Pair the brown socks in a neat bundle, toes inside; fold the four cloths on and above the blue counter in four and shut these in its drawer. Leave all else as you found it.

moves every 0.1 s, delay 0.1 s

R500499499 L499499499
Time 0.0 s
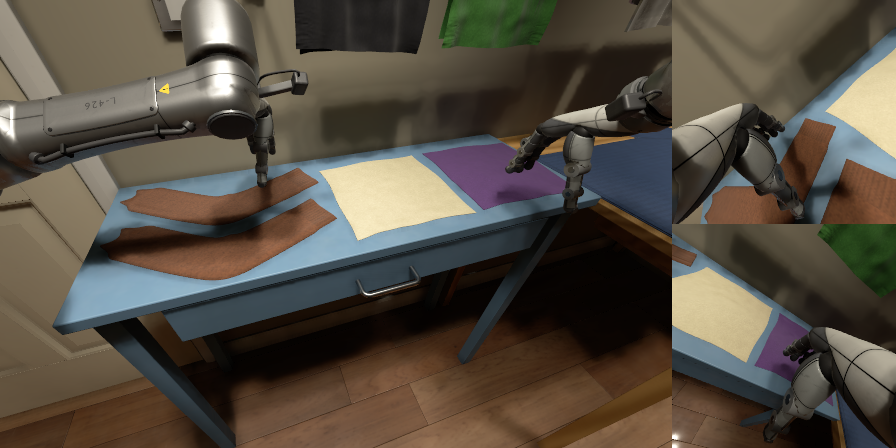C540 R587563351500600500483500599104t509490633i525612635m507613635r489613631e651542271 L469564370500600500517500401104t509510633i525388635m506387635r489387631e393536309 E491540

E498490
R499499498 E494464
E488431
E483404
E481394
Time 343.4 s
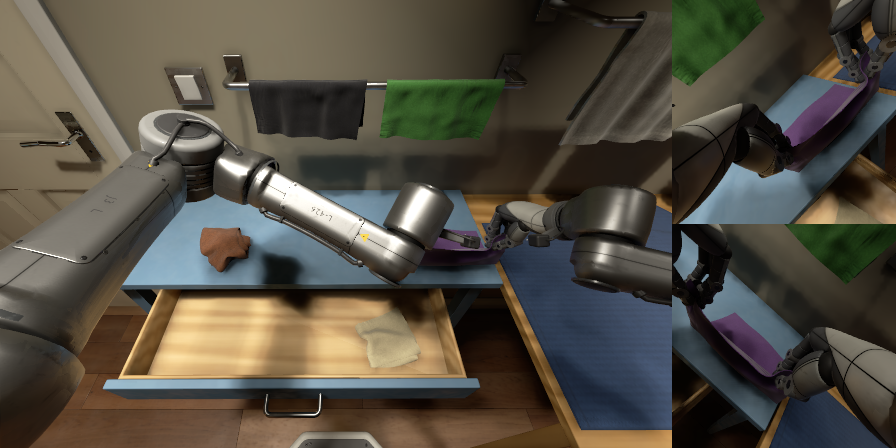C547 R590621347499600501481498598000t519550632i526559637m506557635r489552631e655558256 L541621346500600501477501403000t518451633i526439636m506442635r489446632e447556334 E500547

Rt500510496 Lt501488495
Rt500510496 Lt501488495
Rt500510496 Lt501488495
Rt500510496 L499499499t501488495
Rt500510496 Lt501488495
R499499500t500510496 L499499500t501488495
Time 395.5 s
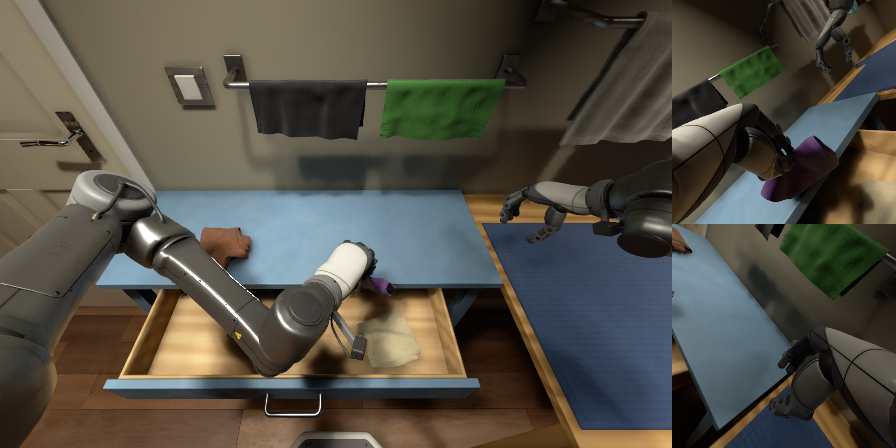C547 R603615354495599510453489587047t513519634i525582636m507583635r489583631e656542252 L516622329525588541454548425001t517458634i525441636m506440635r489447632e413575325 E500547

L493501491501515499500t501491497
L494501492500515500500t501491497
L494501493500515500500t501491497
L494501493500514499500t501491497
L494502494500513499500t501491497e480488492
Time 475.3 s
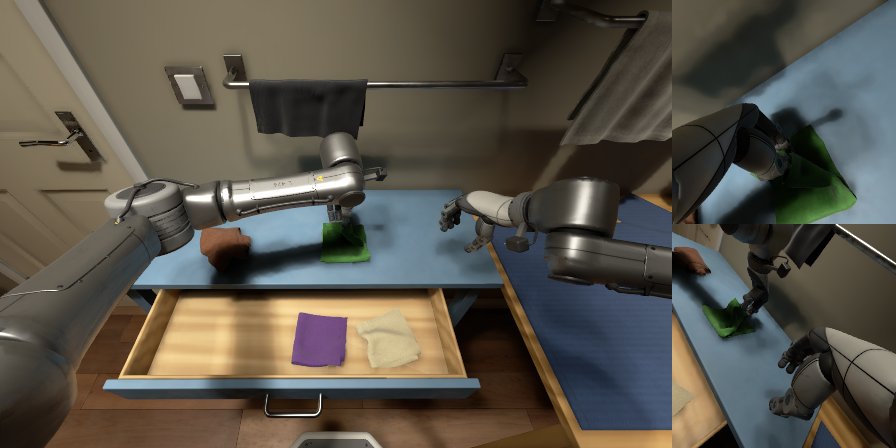C547 R568616348494599511453488587047t513519634i525582635m507582635r489583632e653557267 L507636374505593463514462408000t518456633i525441635m507442634r489447632e428581327 E500547

L499483489507498501500t500492498i499507498e494493501
L499485489506498501500t500492498
L499486488506498501500t500492497
L499487488506498501500t501491497m500503500
L500488488506498501500t501491497i498507497m500503499
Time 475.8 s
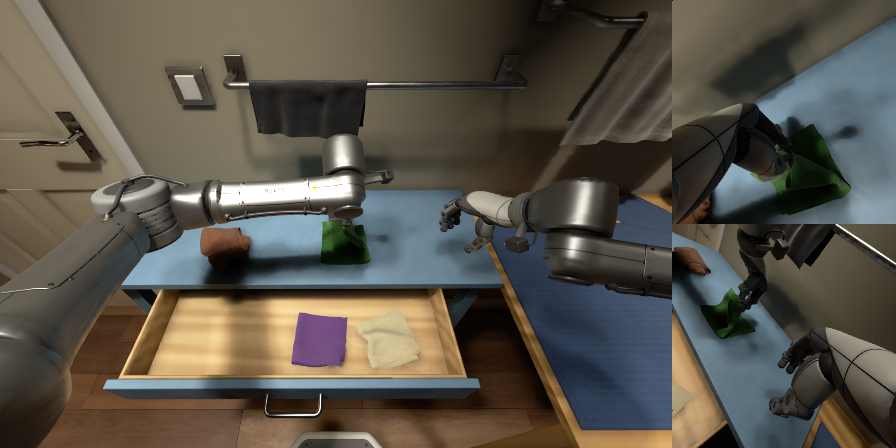C547 R568616349494599511453488587047t513519634i525582635m507582635r489583632e653558267 L507629369505597475518475405000t518456634i525442636m507442635r489447632e424579327 E500547

L500489487506498502500t501491497
L500489486506499502500t501491497r500501500
L500489485507499501500t501491497i499508498
L499489485507498501500t501491497
L499490486506498502500t501491497e502493503
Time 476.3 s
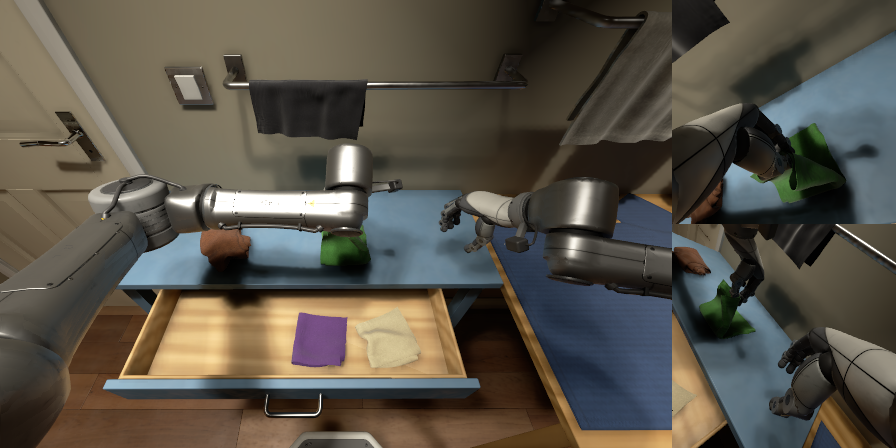C547 R568616349494599511453488587047t513519634i525582635m507582635r489583632e653558267 L507623363503599488522487403000t518456634i525442636m507442635r489448632e423578327 E500547

L499491486506498502500t501490497m499503499e502489504
L499491488506498502500t501490497e501488504
L499493489505499501500t501490496e502488504
L500494490503499501500t501490496i498508497m500503499r500501500e503488504
L499496492502499501500t501490497e502490503
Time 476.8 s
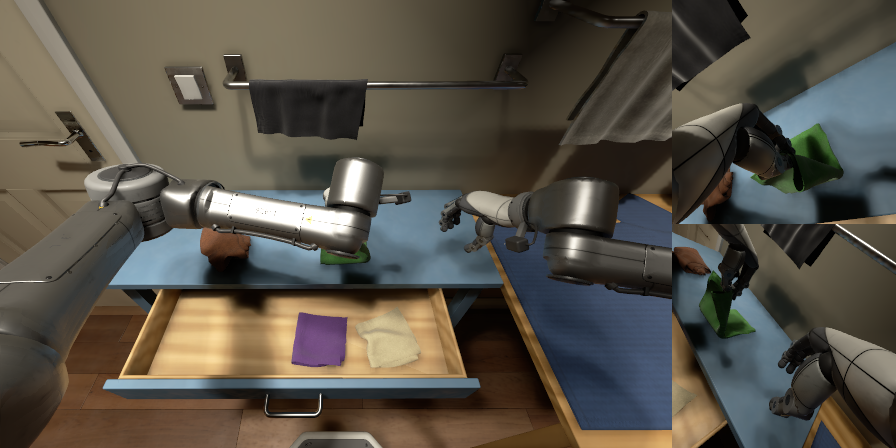C547 R568616349494599511453488587047t513519634i525582635m507582635r489583632e653557267 L507619357501600498525498403000t517456634i525443636m506443635r489448632e424573329 E500547

Lt501489497e502493502
L499499498t501489497
L499499499500500500500t501489496
Lt501489496m500504499
Lt501489496
Lt501489496
Lt501489496i498509497
Lt501489496
L500499499t501489496
L502499499499498499500t501488496e504494502
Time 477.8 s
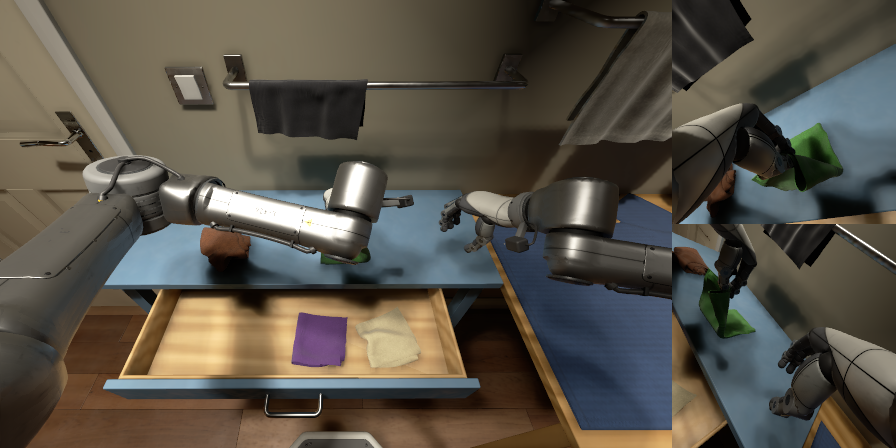C547 R568616349494599511453488587047t513519634i525582635m507582635r489583632e653558267 L507619356500600500525500403000t517456634i525443636m507443636r489449632e424571330 E500547

L504499500498497499500t501488496e506488504
L505498502497496499500t501488496e508489504
L506498502496495499500t501488496e510490504
L507498502495494498500t501488496e509491503
L507498503495494498500t501488496e510491503
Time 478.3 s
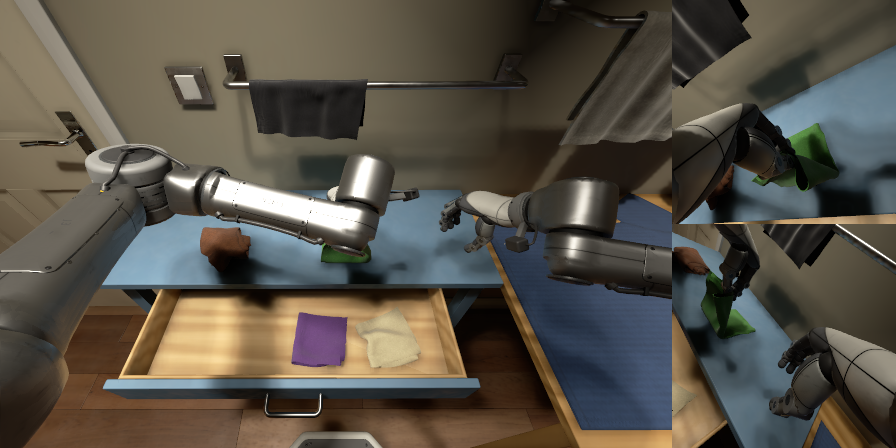C547 R568616349494599511453488587047t513519634i525582635m507582635r489583632e653558267 L510618356501600495531495405000t517457634i525443636m507444636r489449632e427566331 E500547

L508498503495494498500t501488496e511491503
L507498502496494498500t501488496e511491503
L506498501496494498500t501488496e510489503
L505498501496495498500t501488496e507491502
L504498501497496499500t501488496e507491502
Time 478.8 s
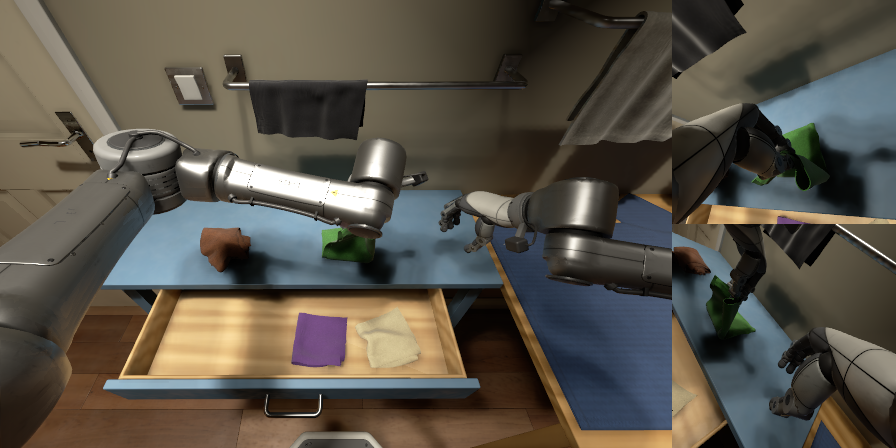C547 R568616349494599511453488587047t513519634i525582635m507582635r489583632e652558267 L514618358506599487541486410000t517456634i525443636m507444636r489449632e432561333 E500547

L503499500t501488496e507491502
L501499500t501488496e504495501
Lt501488496e501500500
Lt501488496
Lt501488496
